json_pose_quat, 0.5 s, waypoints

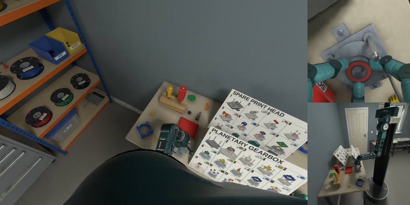R 320 -220 39, 2 -2 -100, 22 98 -1, 36, tips 0 -26 152, 23 13 152, -23 13 152. Base. Camera 100 -17 872, 55 -13 -82, -23 -97 0
{"arm": {"position": [0.320, -0.220, 0.039], "rotation": [0.009, 0.109, 0.994, -0.008], "gripper": 0.036, "thumb": [0.000, -0.026, 0.152], "index": [0.023, 0.013, 0.152], "middle": [-0.023, 0.013, 0.152]}, "base": [0.000, 0.000, 0.000]}

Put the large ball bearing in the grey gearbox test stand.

{"arm": {"position": [0.318, -0.219, 0.035], "rotation": [0.012, 0.104, 0.994, -0.012], "gripper": 0.021, "thumb": [0.000, -0.018, 0.149], "index": [0.011, 0.006, 0.147], "middle": [-0.011, 0.007, 0.147]}, "base": [0.000, 0.000, -0.001]}
